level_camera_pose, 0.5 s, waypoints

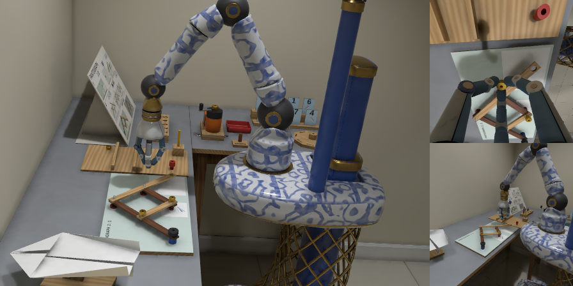R -131 775 1564, 0 100 1, 87 0 -49, 13, tips 0 -13 146, 12 7 146, -14 9 146. Base. Camera 862, 4 40 91, 99 -10 0
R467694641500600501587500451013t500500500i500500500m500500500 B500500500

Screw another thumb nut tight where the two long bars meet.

R455694615500600500597500523000t500511494i488493493m514490492
